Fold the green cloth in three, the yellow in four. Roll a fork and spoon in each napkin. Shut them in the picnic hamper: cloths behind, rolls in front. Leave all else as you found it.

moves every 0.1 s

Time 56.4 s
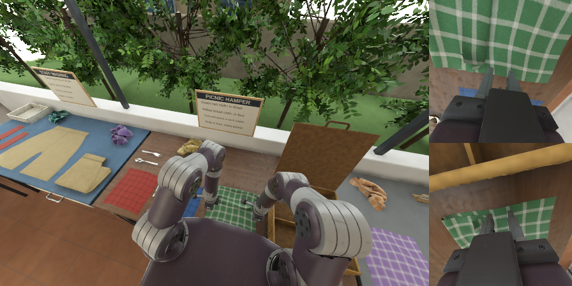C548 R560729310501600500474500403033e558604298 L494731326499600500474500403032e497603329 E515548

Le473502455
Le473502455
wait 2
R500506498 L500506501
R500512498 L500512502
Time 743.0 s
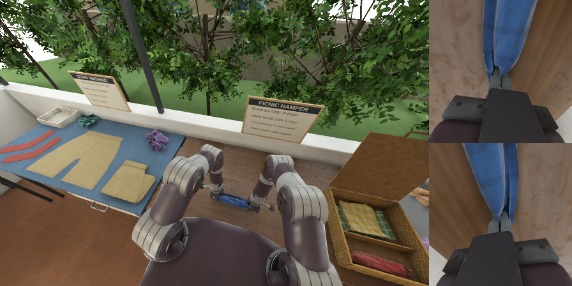C548 R559737324501600500531499595008e558611320 L502738342500600500470500405006e496612331 E515548

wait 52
L500499499
R500499498 L499498499
R500497498 L499496499
R500495497 L499494499
R500492496 L499492497
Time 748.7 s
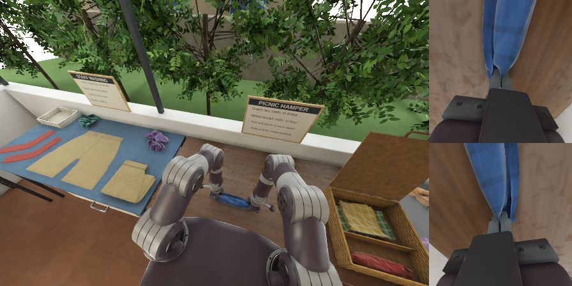C548 R559736323501600500531499595007e558610319 L502737342500600500470500405006e496610331 E515548

R500488495 L498489495e497491493
R499485492 L498486492
R499484490 L498484491
R499485489 L498485490
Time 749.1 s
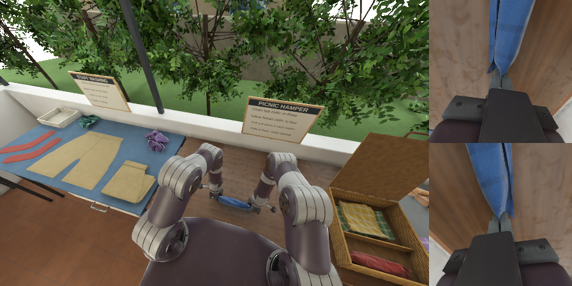C548 R559732321501600500531499595007e558605319 L501733340500600500470500405006e495606328 E515548

R499487491 L499487491e498488490
R499491493 L500490493
R499494495 L499493494
R499496497
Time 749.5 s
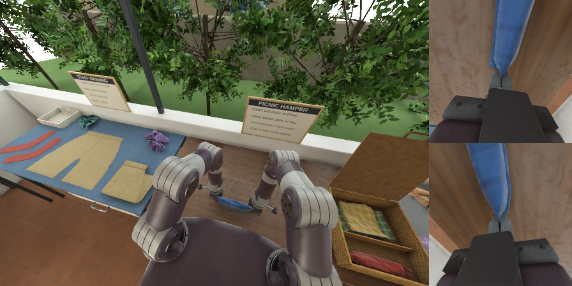C548 R559728318501600500531499595007e558601318 L501728337500600500470500405006e494602326 E515548

hold
hold
hold
L500499499
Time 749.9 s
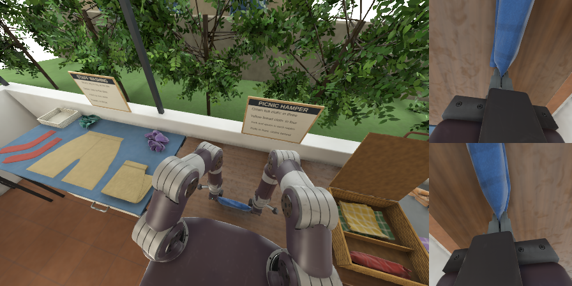C548 R559727318501600500531499595007e558601317 L501728337500600500470500405006e494602325 E515548

hold
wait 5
R501496498 L500496498
R501492496 L501492496
R502486493 L502486493
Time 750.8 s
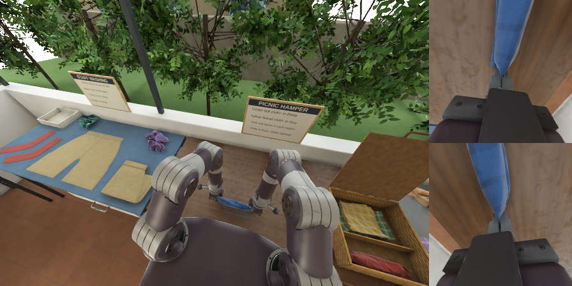C548 R559726317501600500531499595007e558600317 L501727336500600500470500405006e495600325 E515548

R503481490 L503481490
R505475488 L505475488
R508471486 L508471486
R512468485 L512468485
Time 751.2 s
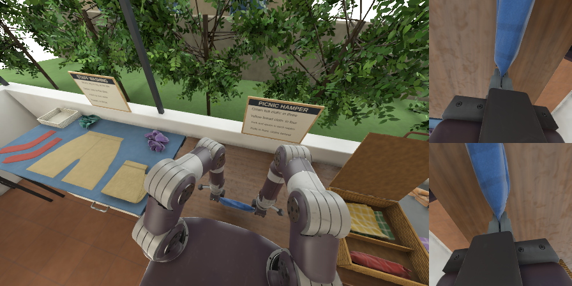C548 R561716313501600501531499595007e561590314 L503717332500600500470500405006e496591320 E515548

R515467485 L516467485
R516468487 L516467486e502473476
R515469489e513471479 L515469489e500475477
R512473492 L513474492
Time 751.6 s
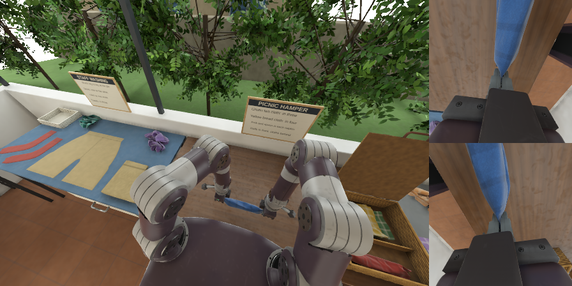C548 R568703308501600501531499595007e567577307 L510704327500600501470501405006e497579311 E515548

R509478494 L510479494
R506485497 L506484496
R504490498 L504490498
L502495499
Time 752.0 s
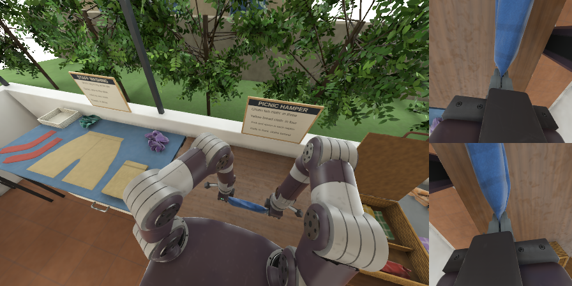C548 R571696306501600501531499595007e569570302 L513697325500600500470500405006e497574308 E515548

hold
hold
hold
hold
